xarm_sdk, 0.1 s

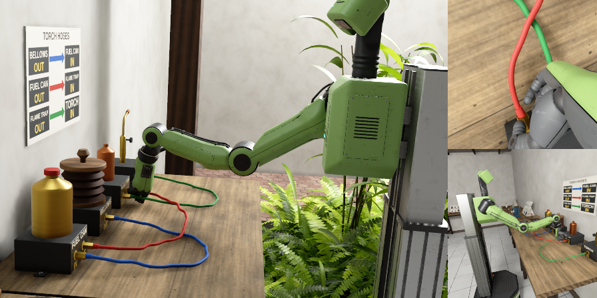R 701 -289 37, 56 -57 -60, -21 60 -77, 16, tips 17 25 107, 17 69 107, 6 43 74, -10 39 63. Base. Camera 255 1409 558, 9 -97 -21, -99 -11 6
arm.set_servo_cartesian([701.3, -288.6, 36.8, -127.8, 12.2, -145.1])
arm.set_gripper_position(140)
arm.move_thumb(17.0, 24.9, 107.2)
arm.move_index(17.4, 68.5, 107.4)
arm.move_middle(5.9, 42.7, 74.1)
arm.move_ring(-9.6, 39.3, 63.1)
base.move(0.0, 0.0, 0.0)

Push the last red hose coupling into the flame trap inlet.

arm.set_servo_cartesian([680.9, -279.4, 61.6, -127.8, 11.9, -145.0])
arm.set_gripper_position(165)
arm.move_thumb(16.8, 24.0, 106.7)
arm.move_index(16.4, 73.6, 107.4)
arm.move_middle(5.7, 42.9, 75.5)
arm.move_ring(-9.6, 40.3, 68.1)
base.move(0.1, 0.0, 0.0)
